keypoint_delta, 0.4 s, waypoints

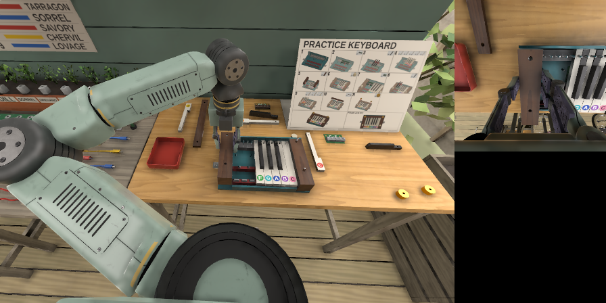R -2 416 362, 0 100 0, 100 0 -4, 39. Base. Camera 496, 0 78 62, 100 0 0

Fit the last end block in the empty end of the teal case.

R500511500510500499491499499 B500500500
